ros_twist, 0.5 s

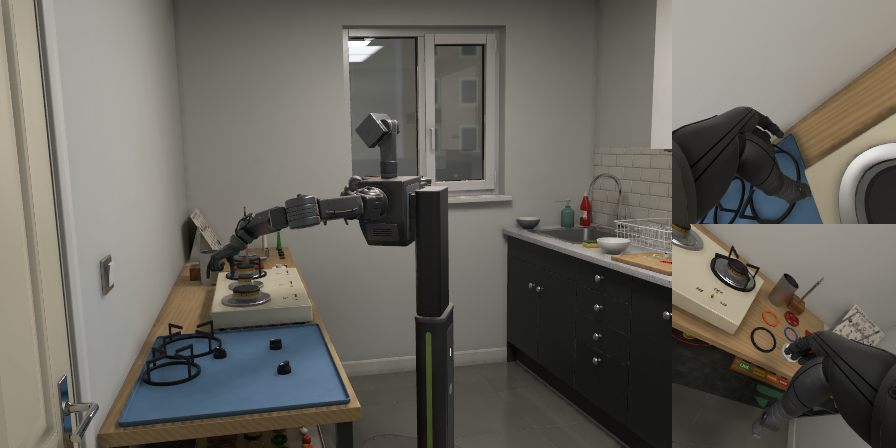R 422 -398 256, -1 0 -100, 97 25 -1, 81, tips 13 -11 103, 18 89 104, 3 90 105, -10 91 102, -23 86 87. L 529 412 188, 11 4 -99, -82 -56 -11, 45, tips 13 0 104, 12 -79 105, 5 -37 62, -9 -34 56, -18 -33 50. Base. Camera -524 2018 609, 36 -92 -14, -93 -36 -3

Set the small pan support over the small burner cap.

right_twist: {linear: {x: 0.000, y: 0.001, z: 0.000}, angular: {x: 0.00, y: 0.00, z: 0.00}}
right_gripper: {position: 0.081}
right_thumb: {thumb_x: 0.000, thumb_y: 0.000, thumb_z: 0.000}
right_index: {index_x: 0.000, index_y: 0.000, index_z: 0.000}
right_middle: {middle_x: 0.000, middle_y: 0.000, middle_z: 0.000}
right_ring: {ring_x: 0.000, ring_y: 0.000, ring_z: 0.000}
right_little: {little_x: 0.000, little_y: 0.000, little_z: 0.000}
left_twist: {linear: {x: -0.061, y: 0.231, z: 0.000}, angular: {x: 0.08, y: -0.01, z: 0.52}}
left_gripper: {position: 0.045}
left_thumb: {thumb_x: 0.000, thumb_y: 0.000, thumb_z: 0.000}
left_index: {index_x: 0.000, index_y: 0.000, index_z: 0.000}
left_middle: {middle_x: 0.000, middle_y: 0.000, middle_z: 0.000}
left_ring: {ring_x: 0.000, ring_y: 0.000, ring_z: 0.000}
left_little: {little_x: 0.000, little_y: 0.000, little_z: 0.000}
cmd_vel: {linear: {x: 0.000, y: 0.000}, angular: {z: 0.000}}
